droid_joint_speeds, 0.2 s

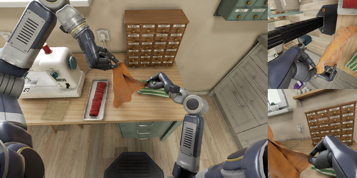R joints 69 -11 -61 122 40 -64 9, 453 -62 451, 26 77 -58, 96 -14 24, 0, tips 13 41 124, 17 51 126, 7 45 63, -11 43 56, -22 42 51. L joints 36 82 -56 86 120 -108 -157, 429 70 602, 19 -81 -56, 83 -17 53, 0, tips 15 -40 123, 17 -54 124, 6 -45 63, -10 -43 56, -22 -42 51. Torso joints 586. Base. Head 0 55. Camera 105 1 904, 57 0 -82, 0 -100 0

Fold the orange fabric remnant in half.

[0.00, 0.39, -0.10, 0.34, -0.32, -0.20, 0.21, 1.00, 0.000, 0.000, 0.000, 0.000, 0.000, 0.000, 0.000, 0.000, 0.000, 0.000, 0.000, 0.000, 0.000, 0.000, 0.000, 0.06, -0.07, -0.05, 0.02, -0.05, 0.01, -0.08, 1.00, 0.000, 0.000, 0.000, 0.000, 0.000, 0.000, 0.000, 0.000, 0.000, 0.000, 0.000, 0.000, 0.000, 0.000, 0.000, 0.000, 0.000, 0.000, 0.00, 0.00, 0.00]
